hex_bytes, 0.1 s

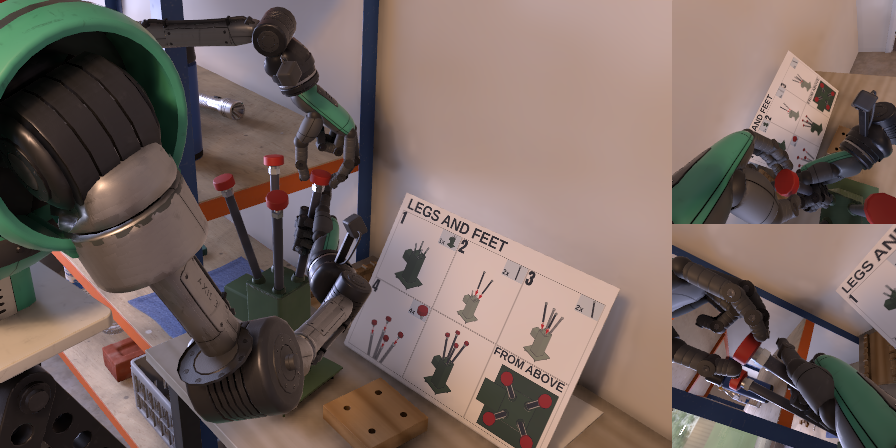R -79 579 1099, -81 -19 55, 53 14 83, 0, tips 63 98 77, 23 44 56, 5 45 53, -13 44 52, -28 40 60. L -18 506 1075, -21 98 -4, -97 -21 -11, 29, tips 15 -25 124, 24 -69 126, 7 -70 125, -10 -40 65, -21 -39 59. Base. Camera 897, 1 48 88, 100 -1 0

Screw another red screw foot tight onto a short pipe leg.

800800800800800800FFF8008008008008008008008008008008008008008008008017FA7FA8118007E2BAE80080080080283F80280681D7FF800800800800800800800800800
